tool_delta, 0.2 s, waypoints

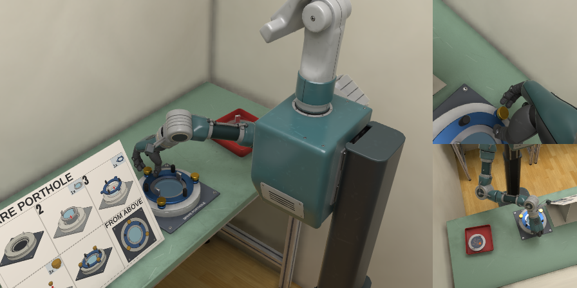R -166 1050 1277, 0 100 0, -82 0 57, 40, tips 16 20 124, 23 74 125, 7 74 125, -10 40 65, -22 39 59. Base. Camera 1112, 2 60 80, 100 -3 0

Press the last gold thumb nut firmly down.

R500500485500500496501t500500500i500501500m500500500r500500500l500500500 B500500500
